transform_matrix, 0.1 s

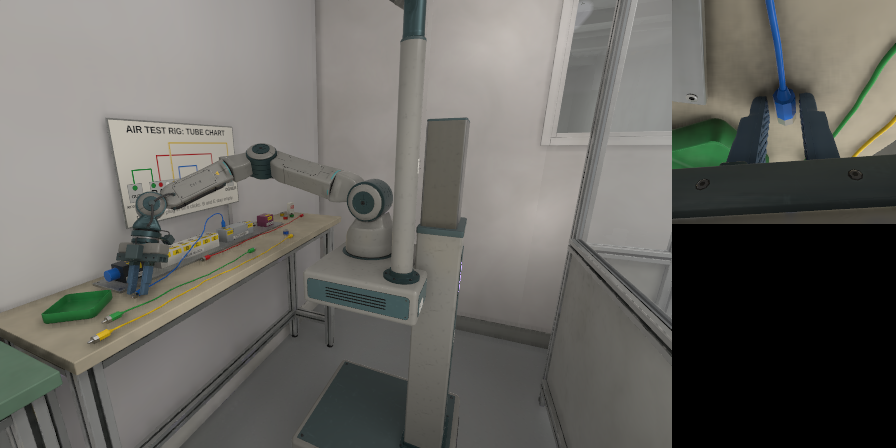R 541 421 16, -15 41 -90, -93 -36 -1, 23. Base. Camera -229 847 376, 42 -87 -25, -90 -43 -1
matrix: 0.329 -0.932 -0.153 0.541 -0.837 -0.362 0.411 0.421 -0.438 -0.008 -0.899 0.016; gripper: 0.023
base: 0.000 0.000 0.000

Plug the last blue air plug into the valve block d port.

matrix: 0.328 -0.932 -0.153 0.541 -0.837 -0.362 0.411 0.421 -0.439 -0.007 -0.899 0.016; gripper: 0.000
